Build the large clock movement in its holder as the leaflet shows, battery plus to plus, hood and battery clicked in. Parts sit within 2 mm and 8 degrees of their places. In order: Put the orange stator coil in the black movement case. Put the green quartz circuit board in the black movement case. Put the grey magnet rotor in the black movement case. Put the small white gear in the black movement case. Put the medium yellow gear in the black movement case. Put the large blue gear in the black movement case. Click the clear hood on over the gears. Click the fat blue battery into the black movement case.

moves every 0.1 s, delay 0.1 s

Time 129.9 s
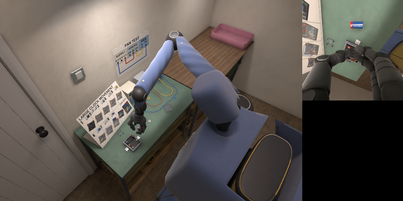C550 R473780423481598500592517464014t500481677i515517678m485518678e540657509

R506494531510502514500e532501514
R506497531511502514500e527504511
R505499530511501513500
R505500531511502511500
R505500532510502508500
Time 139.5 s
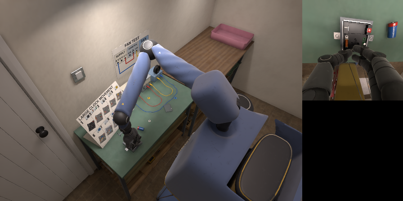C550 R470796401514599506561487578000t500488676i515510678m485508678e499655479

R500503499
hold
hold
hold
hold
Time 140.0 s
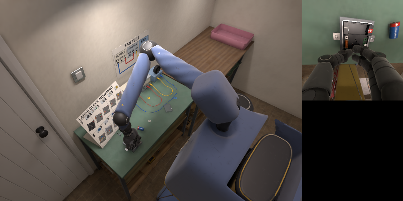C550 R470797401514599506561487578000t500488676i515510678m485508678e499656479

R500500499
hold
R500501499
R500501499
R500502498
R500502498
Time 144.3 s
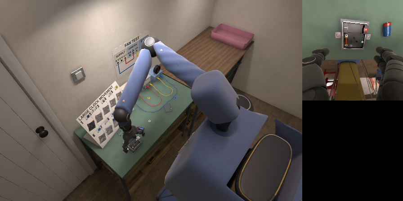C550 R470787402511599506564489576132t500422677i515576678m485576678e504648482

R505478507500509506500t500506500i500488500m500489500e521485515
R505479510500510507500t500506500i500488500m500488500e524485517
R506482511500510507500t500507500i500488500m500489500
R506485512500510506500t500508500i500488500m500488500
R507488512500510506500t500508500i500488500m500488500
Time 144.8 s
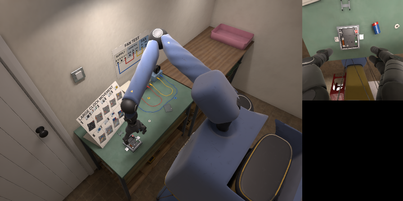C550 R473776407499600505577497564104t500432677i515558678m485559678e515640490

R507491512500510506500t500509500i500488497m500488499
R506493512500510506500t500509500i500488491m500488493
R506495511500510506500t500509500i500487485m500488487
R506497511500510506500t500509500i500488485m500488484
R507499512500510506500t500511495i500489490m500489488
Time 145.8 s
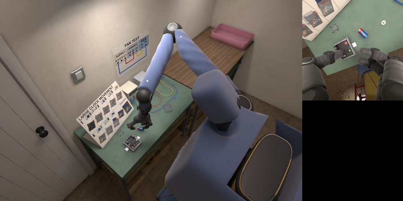C550 R479773422479597508594518530039t500465660i515526660m485526660e536641504

R506498512500510505500t500506500
R507499512500510505500t500505500
R506499512499509503500
R506499512498510502500t500505499i500498499m500498499
R506499511498510500500t500503500i500500501m500499500
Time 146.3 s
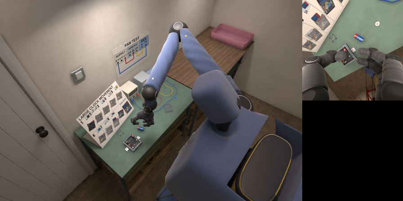C550 R482773429473596510596525513027t500473658i515522660m485523660e544642508

R506499511498510499500t500502499i500498499m500498499
R505499511498510498500t500505498i500496498m500495498
R504499512498510497500t500500501i500501500m500501500
R504498512497510496500t500499501m500502501
R505498512497510496500e515498505
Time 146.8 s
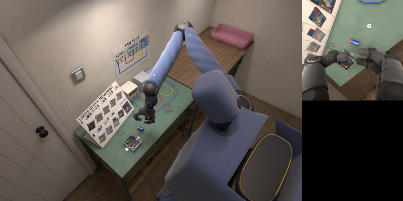C550 R485773437478597510597523492020t500478658i515520659m485520659e553643512

R506499512498510497500e514498505
R505499512498510497500
R505499512497510497500
R505499512497510497500
R506499512498510497500
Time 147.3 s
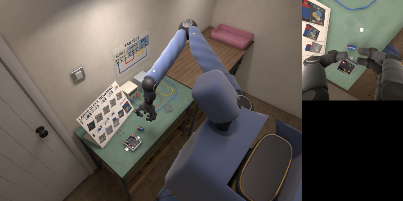C550 R488773444486599508595516472024t500476658i515523660m485522660e560642515

R505500512498511497500
R505504511497511497500
R505509512497510497500
R506515513498510497500e510512505
R506520512498510497500e506514504
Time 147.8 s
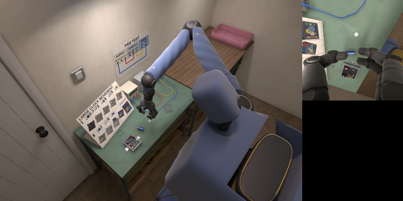C550 R491776451493600505588509453024t500476658i515523660m485522660e565646517

R504526510498510497500
R504530508498509498500
R503535507498508498500
R503537505498507498500e500529504
R502534503498505498500e499525503
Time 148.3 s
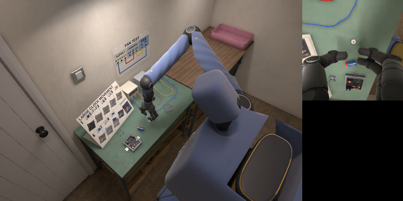C550 R493793457499600501579501439024t500476658i515523660m485522660e565659519

R501527501e499520502
R500517500500501500500
R501510499
R500503499
hold
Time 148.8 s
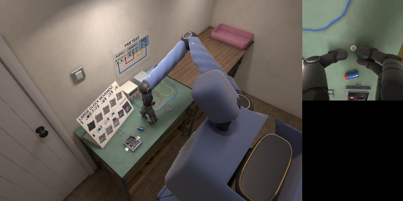C550 R494805458501600499577499436024t500476658i515523660m485522660e564665520

R500499498
hold
R500499499
R502501501
R504503502
R505504502
R504505502501500501500
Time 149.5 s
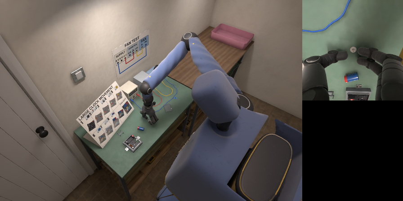C550 R494806459500600500577499436024t500476658i515523660m485522660e566667520

R503506501
R501506500
R500506499
R500505499
R500503499
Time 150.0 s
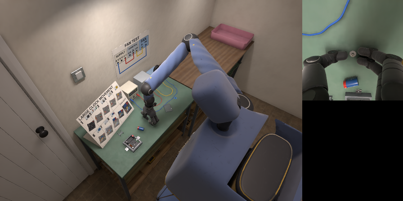C550 R495810459500600500577500436024t500476658i515523660m485522660e566669520

R500502499500500500500
hold
Ri500500501m500500501
Rt500500501
hold
Rt500504501i500497501m500497501
Rt500505501i500496501m500496501
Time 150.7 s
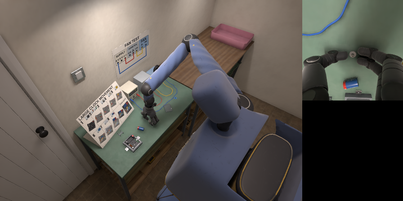C550 R495810459500600500577500436023t500476658i515522660m485522660e566669520

Ri500496500m500496500
Rt500503500i500495500m500495500
Rt500503500i500495500
Rm500496500
Rt500503501i500496501m500496501
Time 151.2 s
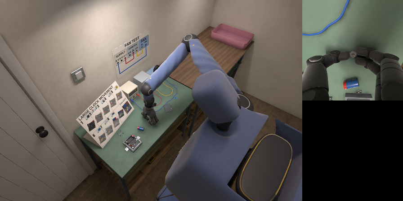C550 R495810459499600500577500436011t500482658i515515659m485516659e566669521

Rt500503501i500496501m500496501
Rt500503501i500496501m500496501
Rt500504500i500496500m500496500
Rt500499500i500501500m500495500
Ri500501500m500495500
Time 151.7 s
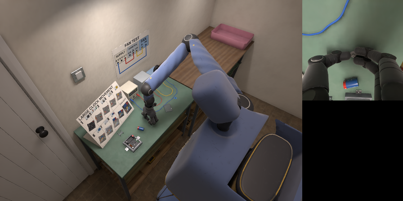C550 R495810459499600500577500436006t500484659i515513660m485513660e566669521

Rm500494500
hold
Rt500503499i500499499m500500499
Ri500498500
Rm500501500
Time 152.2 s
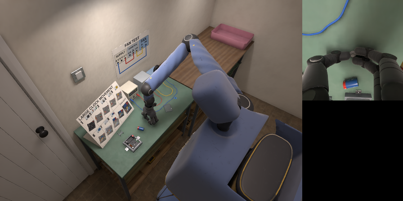C550 R495810459499600500577500436006t500483658i515514660m485510659e566669521

hold
Ri500497499
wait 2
R501499499
R501496499
R500494499
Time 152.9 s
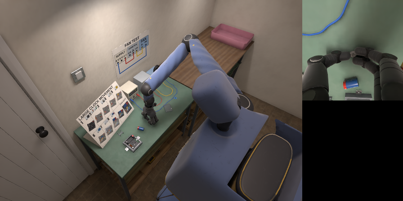C550 R495810459500600500577500436006t500484659i515514660m485510660e567669521

R500492498
R500490498
R500489499e502491500
R500490499e502491500
R500491498e503497500
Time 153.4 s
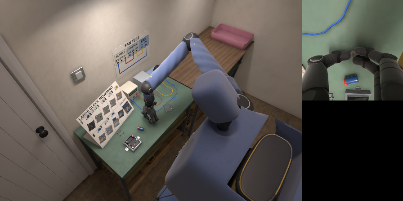C550 R495805460500600500577500436006t500484659i515514660m485511660e567665520

Re502500500
R500497499
hold
hold
R499497498
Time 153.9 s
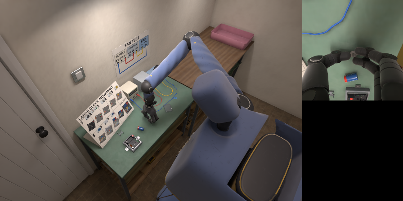C550 R495804459500600500577500436006t500484659i515514660m485511660e567665520

R498495495
R495491489
R491488483499500500500
R486485476499500501500
R483485469499500501500
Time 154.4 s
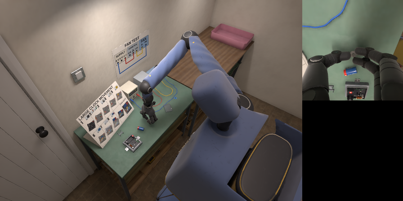C550 R491799453499600499577500436006t500484659i515514660m485511660e562663519

R479488461499500501500e465496488
R476491455499500501500
R474493453499500501500
R474496453498500501500
R475498453498500501500e459506480
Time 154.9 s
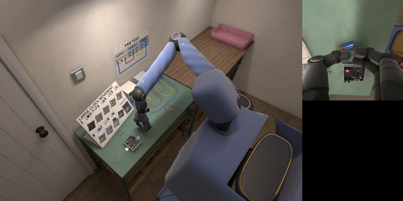C550 R479795429497600497577500436006t500484659i515514660m485511660e539662510

R476500454498500501500e460505479
R478501459
R481503465499500501500
R485506471499500502500
R488506477
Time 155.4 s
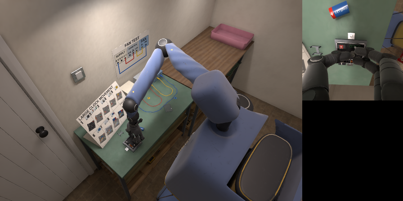C550 R468797409496600495577500436006t500484659i515514660m485511660e520666499

R492505485499500501500
R495504491
R498503495
hold
hold
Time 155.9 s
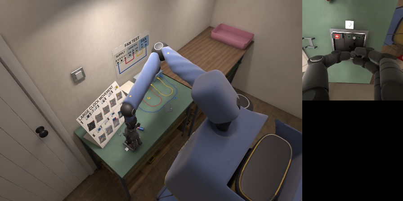C550 R465799404495600494577500436006t500484659i515514660m485511660e516669496

hold
R501502499
R501504499
R501504499
R501503498
R500501498
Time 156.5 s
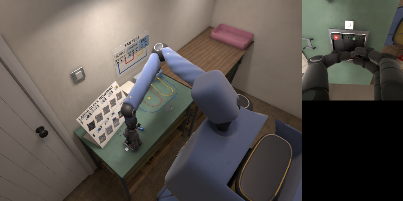C550 R466801404495600494577500436006t500484659i515514660m485511660e516671496

hold
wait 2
R501500499
hold
R501500499
R500500499e501498501
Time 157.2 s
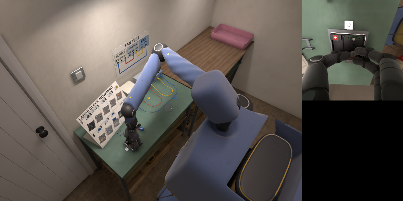C550 R466802404495600494577500436006t500484659i515514660m485511660e516671496

R500501498
R500501498
R500502499
R500502499
hold
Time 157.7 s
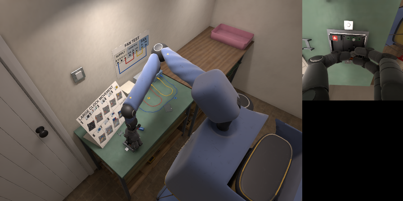C550 R466803404495600494577500436006t500484659i515514660m485510660e515671496

Ri500496498m500501501
hold
hold
hold
hold
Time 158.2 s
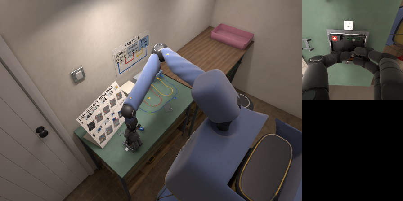C550 R466803404495600494577500436006t500484659i515514660m485510659e516671496

hold
Rt500501499i500498499
Rt500499500i500501500m500501500
Rt500498500i500502500m500502500
Rt500497500i500503500m500503500
Rt500498500i500502500
hold
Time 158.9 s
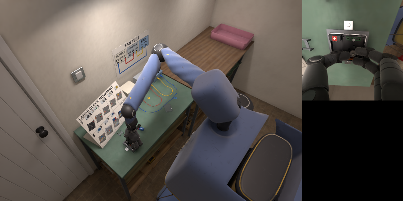C550 R466803404495600494577500436010t500481659i515516660m485511658e516671496

Rm500503501
hold
hold
Rm500502502
Rm500502502
hold
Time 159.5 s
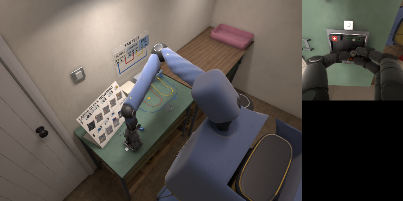C550 R466803404495600494577500436012t500481659i515516660m485513659e516671496

hold
hold
hold
hold
hold
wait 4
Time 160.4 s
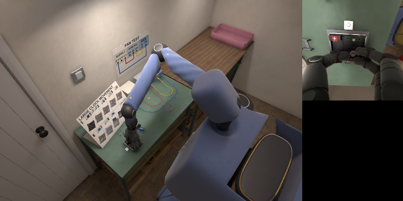C550 R466803404495600494577500436012t500481659i515516660m485513659e516671496

hold
hold
hold
hold
hold
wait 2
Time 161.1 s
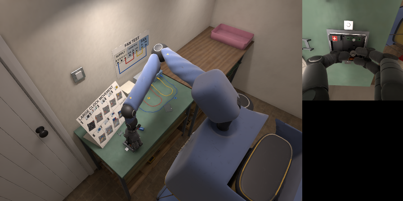C550 R466803404495600494577500436012t500481659i515516660m485513659e516671496

hold
hold
hold
hold
Rm500502501
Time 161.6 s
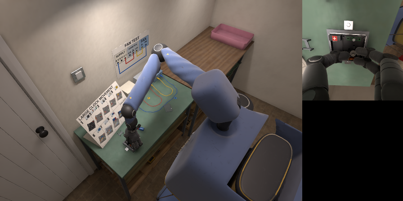C550 R466803404495600494577500436012t500481659i515516660m485514659e516671496

hold
hold
hold
Rm500501501
hold
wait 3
